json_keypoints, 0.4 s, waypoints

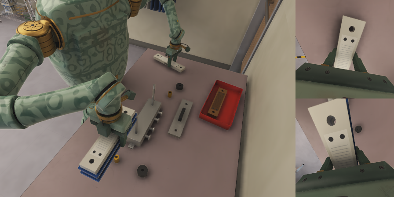R 441 -289 230, 0 0 -100, 97 23 0, 59. L 231 445 29, 0 0 -100, -7 -100 0, 49. Base. Camera 705 -496 752, -40 57 -72, 79 61 5
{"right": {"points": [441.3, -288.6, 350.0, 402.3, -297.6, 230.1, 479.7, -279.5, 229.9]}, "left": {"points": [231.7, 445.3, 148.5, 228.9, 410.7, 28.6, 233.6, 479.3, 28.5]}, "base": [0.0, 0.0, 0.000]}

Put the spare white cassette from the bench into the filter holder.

{"right": {"points": [440.8, -288.6, 351.2, 406.8, -296.6, 231.3, 474.4, -280.8, 231.2]}, "left": {"points": [311.7, 373.5, 253.2, 298.9, 346.8, 133.3, 322.4, 400.6, 133.2]}, "base": [0.2, -0.1, 0.000]}
